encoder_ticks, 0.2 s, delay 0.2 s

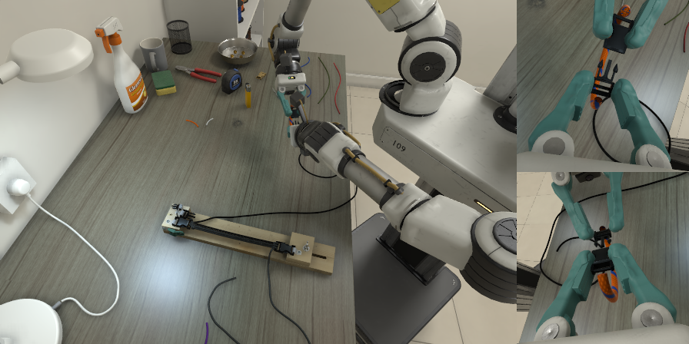R joints 60 42 -17 118 -135 -83 -172, 223 -372 133, 40 76 -50, 88 -47 0, 12. L joints -3 97 79 93 114 -30 -37, 249 -322 116, -36 -74 -57, -90 42 3, 18. Torso joints 626. Camera 675 82 641, -39 -51 -77, -81 59 2
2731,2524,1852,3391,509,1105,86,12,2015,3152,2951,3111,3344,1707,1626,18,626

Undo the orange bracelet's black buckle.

2702,2449,1811,3468,553,1210,166,0,1988,3244,2948,3014,3348,1695,1522,0,626
